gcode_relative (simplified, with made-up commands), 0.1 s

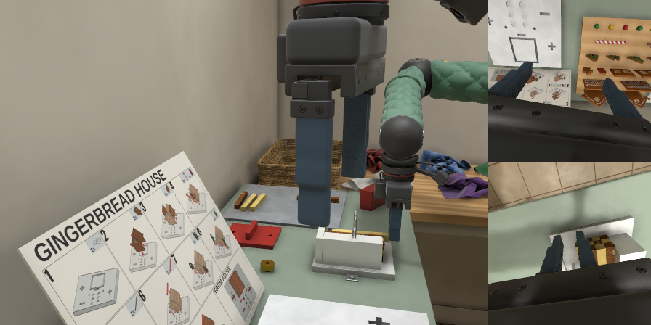R 543 17 56, 0 0 -100, -19 98 0, 22. L 519 631 347, 0 0 -100, 0 100 0, 110. Base. Camera 436 968 453, 42 -87 -25, -90 -43 -2

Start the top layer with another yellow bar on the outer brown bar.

T1 G91 G1 X2.5 Y0.8 Z-0.1
